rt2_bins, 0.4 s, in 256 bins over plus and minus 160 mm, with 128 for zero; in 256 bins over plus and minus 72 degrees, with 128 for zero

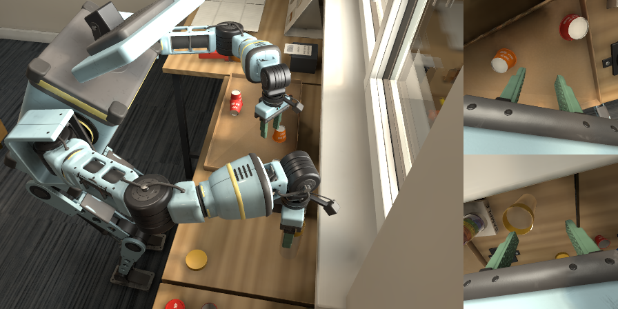R 658 -301 173, -1 1 -100, 0 -100 -1, 78. L 574 103 112, 0 0 -100, -59 -81 0, 49. Base. Camera 614 -846 1002, -12 67 -73, 98 17 0

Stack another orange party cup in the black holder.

0 128 128 128 128 128 128 73 149 183 110 128 128 140 141 128 128 128
